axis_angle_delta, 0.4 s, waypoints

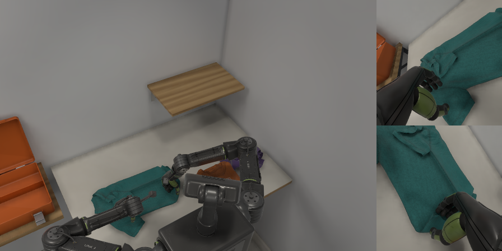R 425 -119 24, -32 -12 -94, 88 34 -34, 36, tips 15 21 124, 21 72 125, 4 72 125, -13 73 121, -28 75 109. L 389 130 63, -7 -2 -100, -99 -12 7, 42, tips 15 -18 124, 21 -76 125, 4 -75 125, -13 -76 122, -28 -77 109. Base. Camera -413 401 1429, 59 -41 -70, -54 -84 5

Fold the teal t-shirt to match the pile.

right position: 0.0 0.0 0.0; gripper: 3.5; thumb: 0.0 0.2 0.0; index: 0.0 -0.3 0.0; middle: 0.0 -0.2 0.0; ring: 0.0 -0.3 0.0; little: 0.0 -0.2 0.0
left position: -0.3 0.0 0.1; rotation: 0.45 -0.38 0.81 0.7; thumb: 0.0 0.0 0.0; middle: 0.0 0.0 0.0; ring: 0.0 -0.1 0.0; little: 0.0 -0.1 0.0
base: 0.0 0.0 0.0
